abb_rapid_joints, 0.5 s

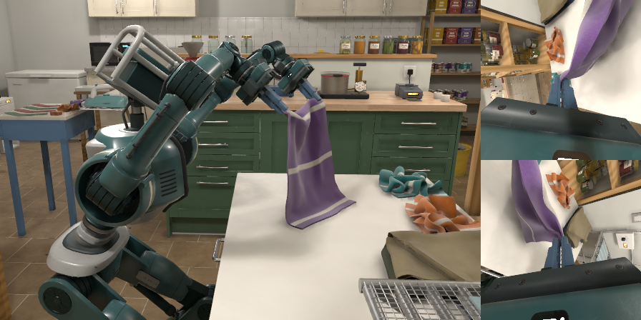R joints 141 2 -87 86 -88 100 10, 420 52 1115, 75 -13 -65, 61 -28 75, 4. L joints 144 56 -106 94 110 -70 -74, 512 249 1114, 67 -32 -67, -61 28 -74, 4. Torso joints 186. Base. Camera 490 -1124 1312, -15 95 -28, 99 15 0
T_ROB_R: MoveAbsJ [141.4,1.6,-87.5,85.8,-88.4,100.1,10.4], vmax, fine, tool0;
T_ROB_R: g_MoveTo 4.4;
T_ROB_L: MoveAbsJ [144.1,56.4,-106.2,94.4,110.0,-70.4,-74.2], vmax, fine, tool0;
T_ROB_L: g_MoveTo 4.2;
Set_torso [185.6];
Set_base [0.0,0.0,0.0];

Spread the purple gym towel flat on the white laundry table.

T_ROB_R: MoveAbsJ [141.4,1.7,-87.5,85.9,-88.4,100.0,10.3], vmax, fine, tool0;
T_ROB_R: g_MoveTo 0.0;
T_ROB_L: MoveAbsJ [144.1,56.4,-106.2,94.4,109.9,-70.4,-74.0], vmax, fine, tool0;
T_ROB_L: g_MoveTo 1.4;
Set_base [-18.3,59.8,5.3];
